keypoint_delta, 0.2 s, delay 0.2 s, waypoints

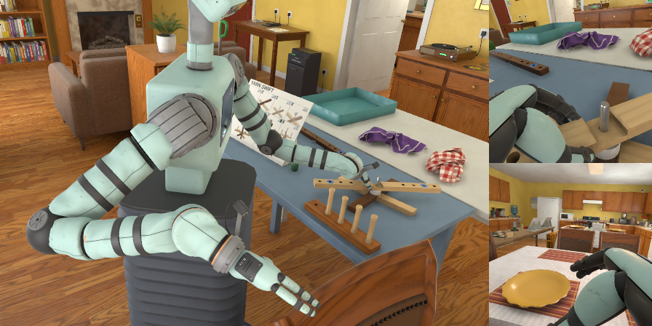R 112 495 485, 74 66 14, 42 -28 -86, 81, tips 13 -10 103, 18 89 104, 3 90 105. L 513 748 1298, 62 78 3, 1 3 -100, 30, tips 13 -15 105, 20 -58 106, 5 -58 105. Base. Camera 1606, 2 47 88, 100 -5 0

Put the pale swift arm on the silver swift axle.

R499500500 L500499500500501496500501505t500501500i500499500m500499500 B500500500
